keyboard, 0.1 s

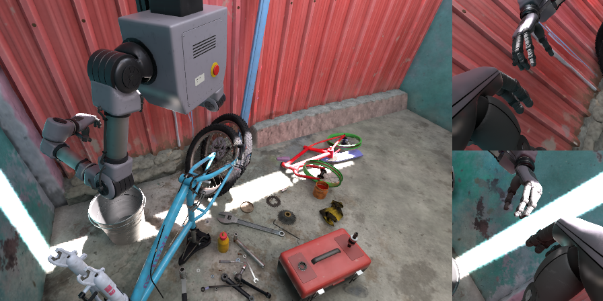R -472 645 1096, -43 89 -13, -62 -40 -67, 96, tips 15 -12 123, 26 105 124, 5 106 125, -16 106 122, -40 102 103. L -578 646 901, -13 90 42, -22 39 -89, 57, tips 15 -11 124, 24 -83 125, 5 -83 125, -11 -40 66, -27 -38 60. Base. Camera 1335, 1 64 77, 100 -1 0

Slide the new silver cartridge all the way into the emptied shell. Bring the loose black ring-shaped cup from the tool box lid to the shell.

B -9 -2 -0.2
